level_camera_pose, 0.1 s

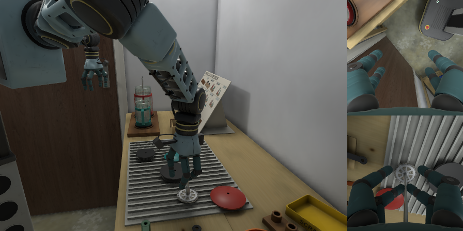R 23 355 524, -7 100 -4, -44 0 90, 43, tips 19 -29 131, 19 30 131, -19 9 127, -19 -7 126. L -386 202 1076, 0 100 0, -44 0 -90, 80, tips 19 48 131, 19 -48 131, -19 -48 131, -19 48 131. Base. Camera 1201, 0 32 95, 100 1 0
R506589381493600496456500590043t500500500i500500500m500500500r500500500 L404550519500600500456500410080t500500500i500500500m500500500r500500500 B500500500

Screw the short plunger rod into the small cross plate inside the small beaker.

R505589383492600500504500600043m500487493r500512493
